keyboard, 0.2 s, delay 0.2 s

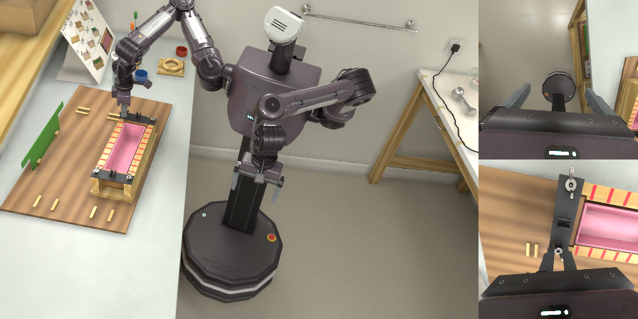R -252 1154 1376, 0 100 0, 14 0 -99, 16. L 209 952 861, 0 100 0, -96 0 27, 110. Base. Camera 1280, 12 69 71, 99 -17 0

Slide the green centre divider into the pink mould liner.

R> r9 z10
